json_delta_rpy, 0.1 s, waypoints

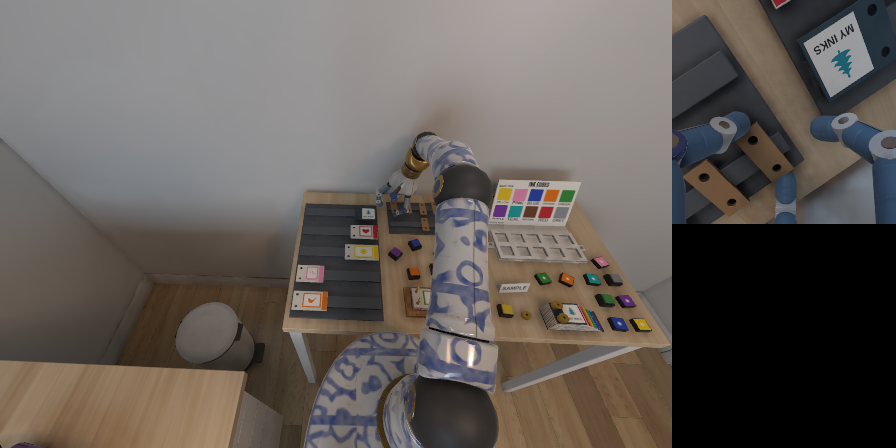R 678 -17 25, 0 25 -97, 88 46 12, 55, tips 0 -38 146, 27 16 145, -31 20 146. Base. Camera 16 153 743, 62 1 -78, 2 -100 0

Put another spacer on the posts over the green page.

{"arm": {"position": {"x": -0.1, "y": 0.0, "z": 2.7}, "rotation": {"roll": -0.5, "pitch": -0.3, "yaw": 0.3}, "grip": 0.29, "thumb": {"thumb_x": 0.0, "thumb_y": 3.7, "thumb_z": -0.8}, "index": {"index_x": 0.5, "index_y": 0.5, "index_z": 0.1}, "middle": {"middle_x": 3.0, "middle_y": -7.0, "middle_z": -1.0}}, "base": {"forward": 0.1, "left": 0.3, "turn_left": 0.0}}
